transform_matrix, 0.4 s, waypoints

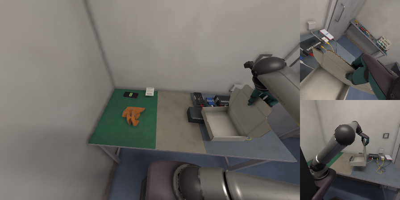R 412 -337 338, 0 1 -100, 9 -100 -1, 0, tips 15 38 124, 20 51 126, 4 51 124, -13 49 122, -27 49 110. Base. Camera 20 159 729, 68 7 -73, 10 -100 0
matrix: 0.996 0.094 0.003 0.412 0.094 -0.996 0.005 -0.337 0.003 -0.005 -1.000 0.338; gripper: 0.000; thumb: 0.015 0.038 0.124; index: 0.020 0.051 0.126; middle: 0.004 0.051 0.124; ring: -0.013 0.049 0.122; little: -0.027 0.049 0.110
base: 0.000 0.000 0.000

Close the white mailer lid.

matrix: 0.992 -0.126 0.003 0.391 -0.126 -0.992 -0.001 -0.447 0.004 0.001 -1.000 0.331; thumb: 0.016 0.056 0.117; index: 0.020 0.040 0.121; middle: 0.004 0.050 0.124; ring: -0.012 0.047 0.120
